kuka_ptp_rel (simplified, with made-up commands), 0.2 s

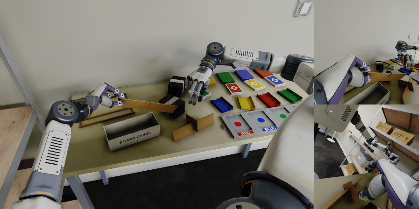R joints 66 54 -65 90 139 -77 -77, 482 -162 149, -14 44 -89, -23 86 46, 68, tips 15 5 124, 24 88 125, 6 88 125, -10 40 66, -22 39 60. L joints 69 52 -65 90 132 -41 -18, 598 109 226, -12 -73 -67, -74 52 -43, 0, tips 15 -39 124, 23 -52 125, 6 -52 125, -10 -42 56, -22 -42 51. Torso joints 683. Base. Camera 69 378 671, 60 -49 -63, -65 -76 -3

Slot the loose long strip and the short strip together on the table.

R: PTP_REL {A1 2.16, A2 0.24, A3 -2.28, A4 1.68, A5 -3.52, A6 3.11, A7 8.36}
R: GRIP(68.2)
L: PTP_REL {A1 1.67, A2 2.97, A3 -5.06, A4 3.37, A5 -1.97, A6 5.90, A7 8.27}
L: GRIP(0.2)
